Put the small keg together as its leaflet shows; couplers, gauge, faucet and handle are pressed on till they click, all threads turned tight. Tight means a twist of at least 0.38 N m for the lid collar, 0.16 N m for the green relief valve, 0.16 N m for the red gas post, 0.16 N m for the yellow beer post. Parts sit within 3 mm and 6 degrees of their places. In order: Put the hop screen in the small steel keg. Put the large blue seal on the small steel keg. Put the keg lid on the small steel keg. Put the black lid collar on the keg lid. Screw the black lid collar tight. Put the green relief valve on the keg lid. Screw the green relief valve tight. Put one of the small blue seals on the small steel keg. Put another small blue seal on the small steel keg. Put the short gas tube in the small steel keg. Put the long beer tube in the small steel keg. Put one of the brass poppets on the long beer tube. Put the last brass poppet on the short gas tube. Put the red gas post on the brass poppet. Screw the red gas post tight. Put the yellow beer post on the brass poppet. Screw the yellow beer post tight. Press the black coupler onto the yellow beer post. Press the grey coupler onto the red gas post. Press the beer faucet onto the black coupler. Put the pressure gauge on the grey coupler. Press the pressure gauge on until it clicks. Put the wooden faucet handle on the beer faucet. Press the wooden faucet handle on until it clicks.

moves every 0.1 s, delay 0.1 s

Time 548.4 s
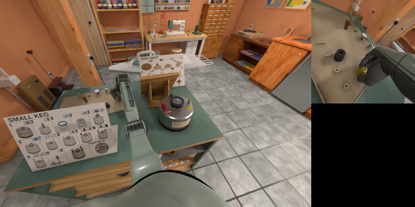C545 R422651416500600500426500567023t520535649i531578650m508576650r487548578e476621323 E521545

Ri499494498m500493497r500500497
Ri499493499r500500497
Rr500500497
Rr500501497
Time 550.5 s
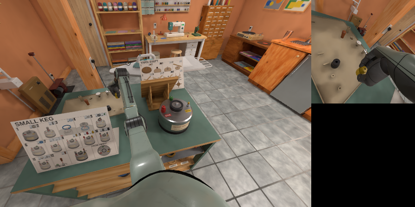C545 R422641416500600500426500567022t520536648i530578650m508576650r487552568e475617325 E521545

R500481500t499512497e500480500
R500480500e500480500
R500479500e500480500
R500480499e500480500
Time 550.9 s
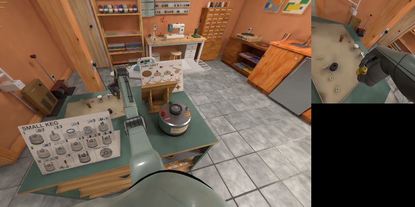C545 R422641416500600500426500567022t519536648i530578650m508576650r487552568e475617325 E521545

R500479499e500479500
R500479500e500478500
R500478500e500478501
R500479500e500479501
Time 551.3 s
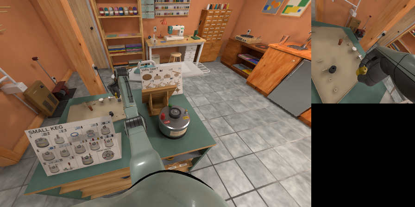C545 R422641416500600500426500567022t519535648i530577650m508576650r487552568e475617325 E521545

R500480500e500480501
R500481500e500480500
R500480500e501479500
R501481500e501479500
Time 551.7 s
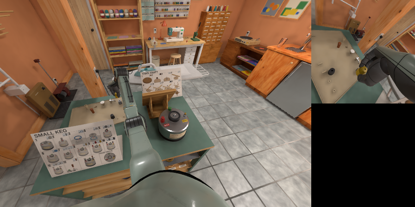C545 R422641416500600500426500567022t519535648i530577650m508576650r487552568e475617325 E521545

R501486500t502512497e501482499
R500492499
hold
hold
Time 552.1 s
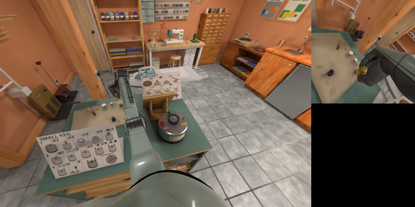C545 R422642416500600500426500567022t519535648i530577650m508576650r487552568e475618325 E521545

hold
hold
R502483500500502500500
R503466500500505500500
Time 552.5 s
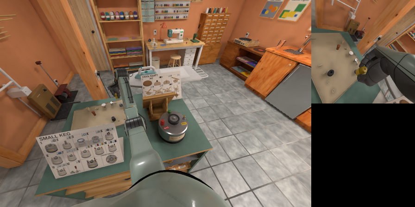C545 R422642416500600500426500567022t520535649i530577650m508575650r487552568e475618325 E521545

R507455499500507500500
R512452497499508500500
R520452496500508500500
R529458495500508500500
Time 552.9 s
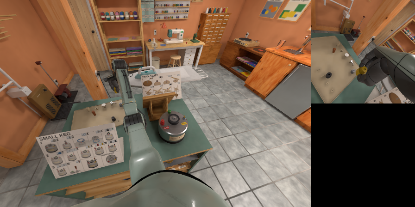C545 R425624416500600500433500574022t520535649i530577650m508575650r487552568e474612328 E521545

R538468494499508500500
R546478492499508500500
R550490491499508499500
R552500490499508499500
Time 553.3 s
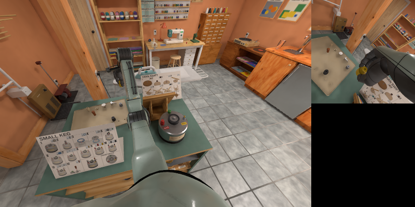C545 R441609413499600501443499582022t520535649i530577650m508575650r487552568e480611330 E521545

R552508490499509500500
R552513490499509500500
R552516491499508499500
R551517490499508499500
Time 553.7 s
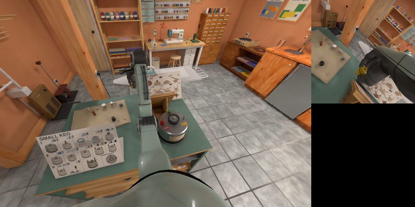C545 R464611408499600500455499589022t520535649i530577650m508575650r487552568e491619328 E521545

R550518489499508499500t500512497i499493498
R549518489499508499500
R549517489499508499500
R549517488500508500500
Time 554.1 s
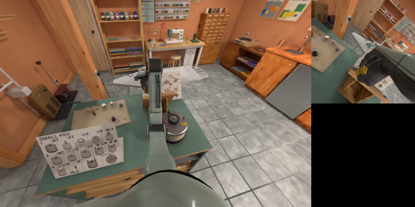C545 R486619403499600500466500594022t519535649i530577650m508575650r487552568e503628323 E521545

R549516487500508500500
R548516486499509499500
R548516485499509499500
R547516484500508500500
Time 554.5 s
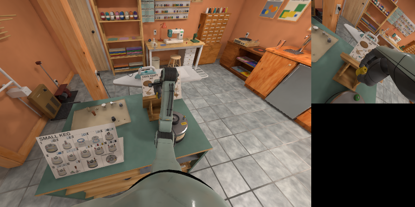C545 R508626398499600500479500598022t519535649i530577650m508575650r487552568e513636316 E521545

R547515482500508500500
R547515481499508499500
R546515480499506499500
R545516479500504500500
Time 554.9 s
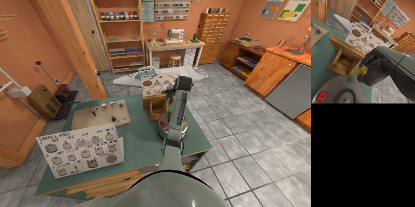C545 R529633390499600500491500600022t519535649i530577650m508575650r487552568e523642308 E521545

R545518479
R543519480
R534521484499500499500
R523522489
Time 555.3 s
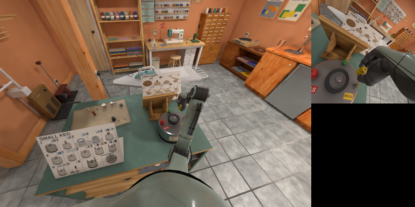C545 R549641381499600500495500600022t519535649i530577650m508575650r487552568e532647298 E521545

R512520494
R504517498
R500510500
hold
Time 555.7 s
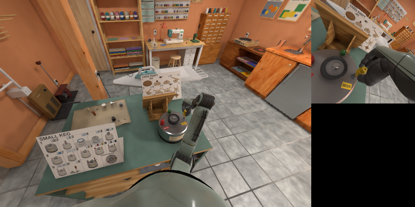C545 R556650377500600500495500600022t519535649i530577650m508575650r487552568e533651292 E521545

hold
hold
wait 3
R500501498
R500502496
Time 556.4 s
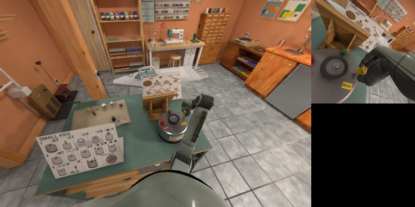C545 R556651377500600500495500600022t519535649i530577650m508575650r487552568e532651292 E521545

R500504497
R500506499
R500507500
R500507500
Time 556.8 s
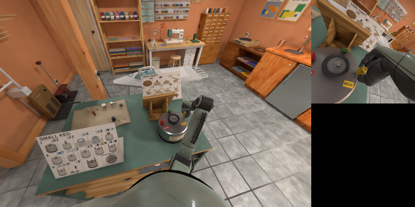C545 R556653376500600499495501600022t519535649i530577650m508575650r487552568e532652290 E521545

R500507500
R499508500
R499509500
R500509500
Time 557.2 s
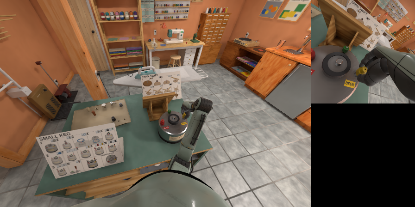C545 R556657376500600499495501600022t519535649i530577650m508575650r487552568e531653289 E521545

R500508500
R500506500
R500504500
hold
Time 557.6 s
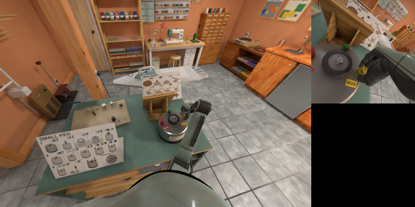C545 R556660376500600499495501600022t519535649i530577650m508576650r487552568e530655287 E521545

hold
Rt500509498i499495498m500495498
Rt500503499i500498499m500498499
Rt500499500i500501500m500501500
hold
Ri500501500m500501500
Rt500499500i500501500m500501500
Rt500497500i500503500m500503500
Rt500495500i500504500m500505500
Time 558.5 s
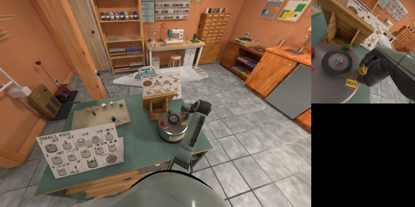C545 R556660376500600499495501600027t519533649i531579650m508578650r487552568e530655287 E521545

Rt500497500i500503500r500499501
Ri500501500r500498505
Rt501501500r500497508
Rr500497508
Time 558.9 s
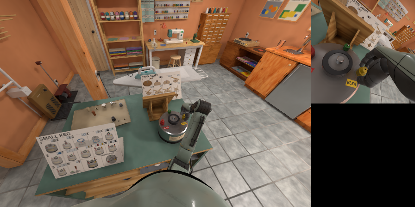C545 R556660376500600499495501600034t519529649i531583650m508582650r487550571e530655287 E521545

Rr500499506
Rr500500504
hold
R498500499
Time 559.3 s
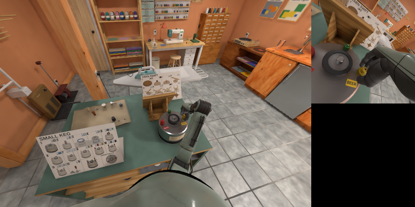C545 R556660376500600499495501600033t520530649i531583650m508582650r487549579e530655287 E521545

R488500496
R483499494
R508499496
R535500501
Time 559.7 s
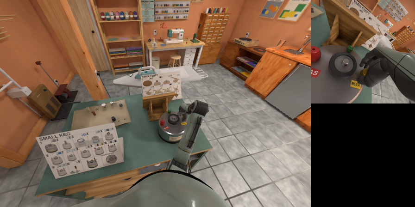C545 R552660375500600500495500600035t520530649i531583650m508585651r487549579e528656285 E521545

R530501509m500496498
R508501515m500499499
R478500511i500499500
R459499501
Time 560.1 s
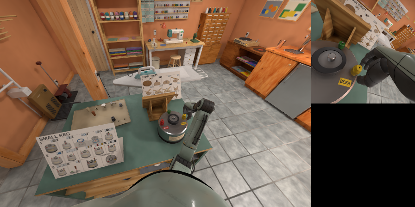C545 R559660379499600499495501600033t520530649i531583650m508582649r487549579e532653289 E521545

R468499489
R492500484501500500500t504506499
R524501490
R542501500
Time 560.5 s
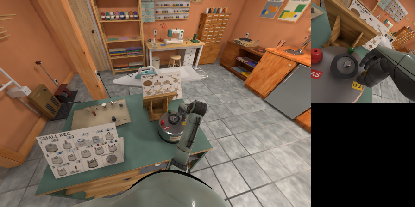C545 R552660375500600500495500600034t520530648i531582650m508584650r487549579e527656285 E521545

R531500510t499499500
R507500515
R477500510
R459499500
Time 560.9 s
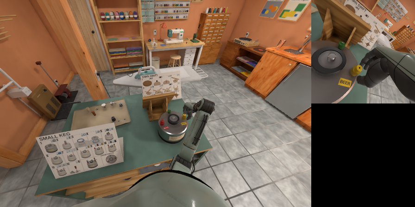C545 R559660379499600500495500600034t519530648i531582650m508583650r487549579e532653288 E521545

R469499490t504503500
R492500485t505507500
R523501490t501502500
R542501499
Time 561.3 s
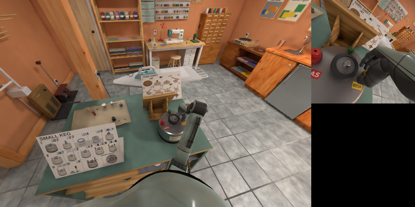C545 R552660375500600500495500600033t520530649i531582650m508584650r487549579e527656285 E521545

R531500509
R506500515
R477500511
R460499501
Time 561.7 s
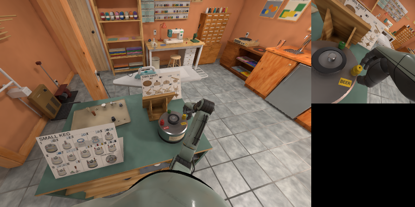C545 R559660379499600500495500600033t519530649i531582650m508583650r487549579e532653288 E521545

R469499490
R492500485t505507499
R523500490t501502500
R541500499
